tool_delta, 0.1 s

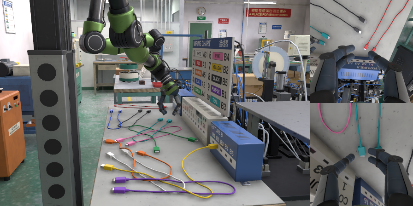R 73 327 1270, 0 100 0, -92 0 39, 31, tips 0 -25 146, 12 23 147, -12 23 146. L -5 190 1493, 0 100 0, -12 0 99, 31, tips 0 25 146, 12 -24 146, -12 -23 147. Base. Camera 383, 0 22 98, 100 0 0

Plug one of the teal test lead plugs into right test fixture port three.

R499501509500500498499i500500500m500500500 L500500500500500500499t500500500i500500500m500500500 B500500500
